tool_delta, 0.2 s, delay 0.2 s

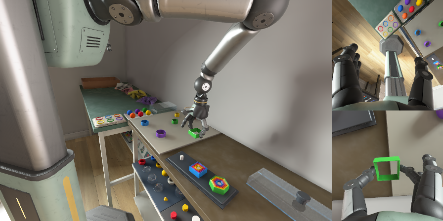R 165 361 653, -1 100 1, -51 -1 86, 50, tips 0 -35 145, 23 83 143, 0 32 146, -23 80 144. L -377 -6 885, 0 100 0, 97 0 -24, 126, tips 0 76 145, 23 -74 147, 0 -74 147, -23 -74 147. Camera 435, 2 36 93, 100 -4 0

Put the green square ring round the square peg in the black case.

R549415499500500494485t500509498i500498501m500487497r500498500 L500500500
